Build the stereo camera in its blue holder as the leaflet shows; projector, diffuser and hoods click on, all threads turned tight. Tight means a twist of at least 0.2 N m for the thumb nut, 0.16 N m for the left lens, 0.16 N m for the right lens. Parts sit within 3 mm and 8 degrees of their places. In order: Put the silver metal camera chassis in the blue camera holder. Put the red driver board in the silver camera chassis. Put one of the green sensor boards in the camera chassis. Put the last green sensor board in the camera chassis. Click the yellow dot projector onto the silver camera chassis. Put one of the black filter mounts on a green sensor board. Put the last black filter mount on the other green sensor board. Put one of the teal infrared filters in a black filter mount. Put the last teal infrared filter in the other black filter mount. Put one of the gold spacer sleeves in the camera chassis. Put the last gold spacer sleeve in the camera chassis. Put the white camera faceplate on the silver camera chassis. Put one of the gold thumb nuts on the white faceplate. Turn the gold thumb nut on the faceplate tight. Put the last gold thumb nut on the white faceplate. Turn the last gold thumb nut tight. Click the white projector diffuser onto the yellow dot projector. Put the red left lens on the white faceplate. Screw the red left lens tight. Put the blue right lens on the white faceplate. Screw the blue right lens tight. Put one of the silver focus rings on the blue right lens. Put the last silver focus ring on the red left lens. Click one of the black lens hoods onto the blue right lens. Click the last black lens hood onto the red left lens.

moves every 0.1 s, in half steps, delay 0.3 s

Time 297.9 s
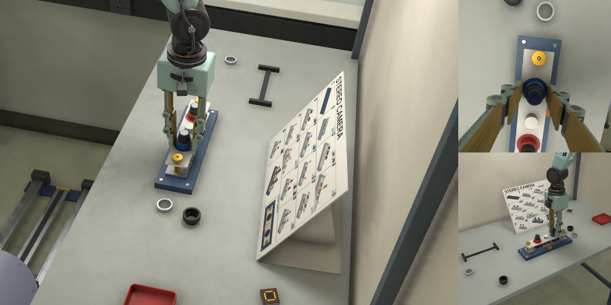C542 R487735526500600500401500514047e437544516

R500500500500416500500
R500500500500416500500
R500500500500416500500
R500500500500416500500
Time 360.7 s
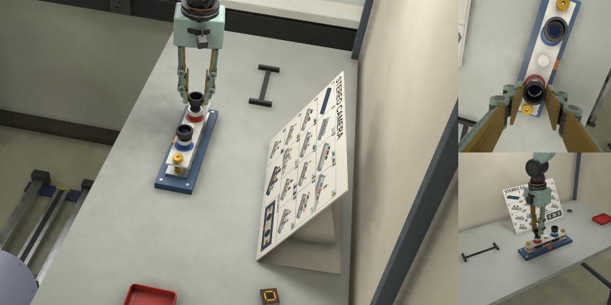C542 R493722555500600500400500501040e429541531

R500510500
R500512500
R500512500
R500514500
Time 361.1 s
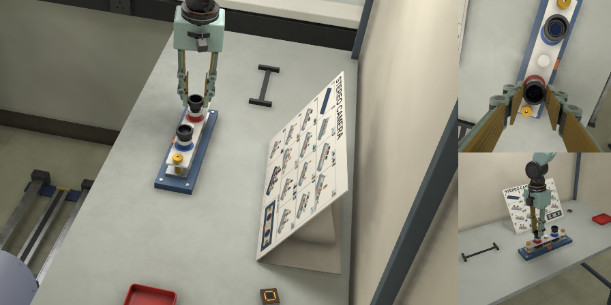C542 R493724555500600500400500501040e430542532

R500514500
hold
hold
R500508500
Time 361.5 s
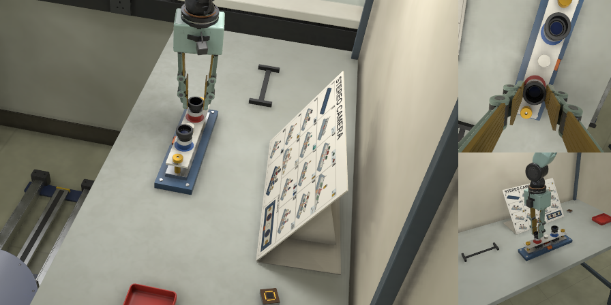C542 R493726555500600500400500501040e431543532

R500502500500502500511
hold
hold
hold
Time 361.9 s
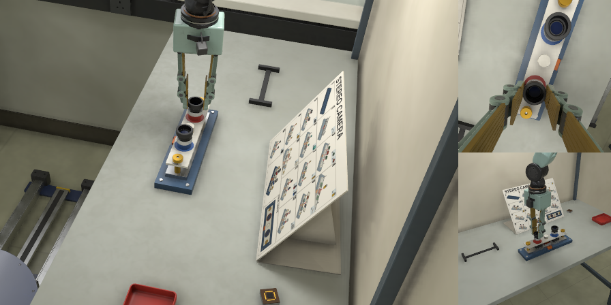C542 R493726555500600500400500501040e431543532

hold
hold
R500498500
R500488500
R500476500
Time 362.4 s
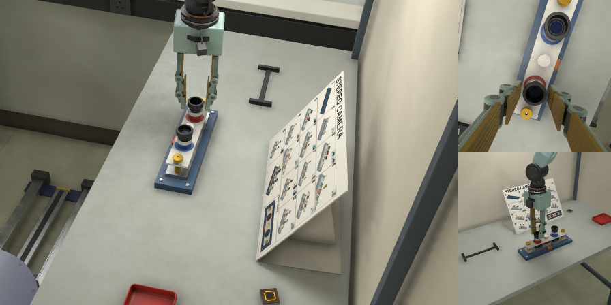C542 R493726555500600500400500502051e431543532

R500472500
R500476500
hold
R500496500
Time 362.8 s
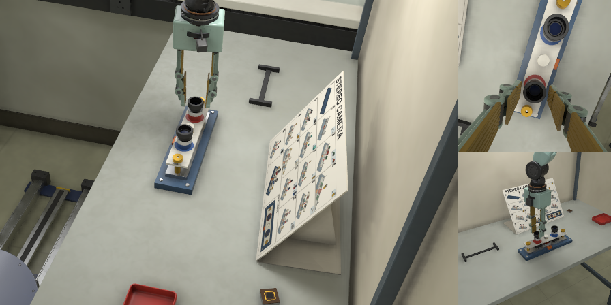C542 R493723555500600500400500502051e430542532

hold
R500500500500500500475
hold
hold
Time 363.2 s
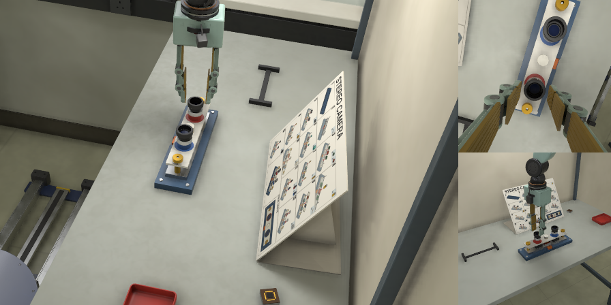C542 R493721555500600500400500502051e428540531

hold
hold
hold
hold
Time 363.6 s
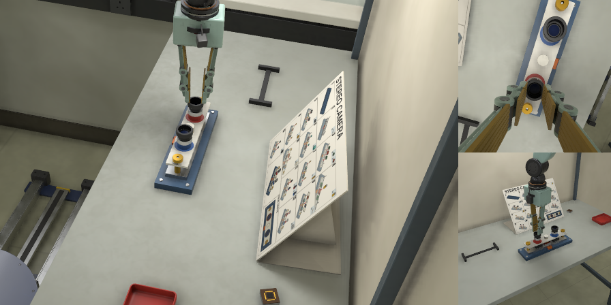C542 R493721555500600500400500502026e428540531

hold
R500502500
R500508500
R500512500
R500512500
R500512500
R501516501
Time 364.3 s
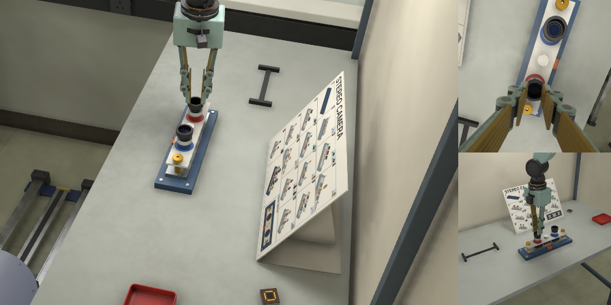C542 R493721555500600500400500502026e429541531

R500520500
hold
hold
R501510501
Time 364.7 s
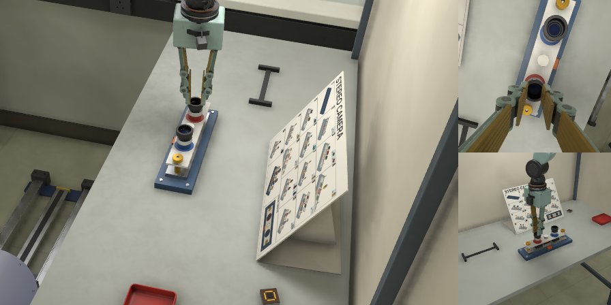C542 R493722555500600500400500502027e429541531

R501502501
R500494500
R500482500
R497460500
R492442497
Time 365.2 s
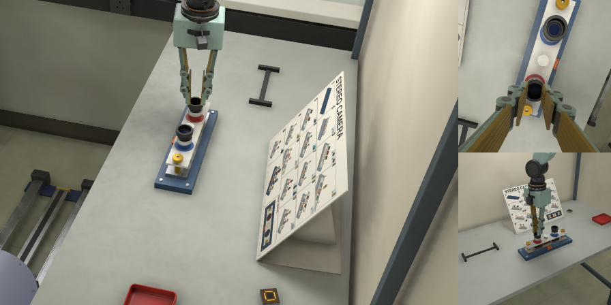C542 R493722555500600500400500502026e429541531

R479428492
R467426487
R460436486
R461454487
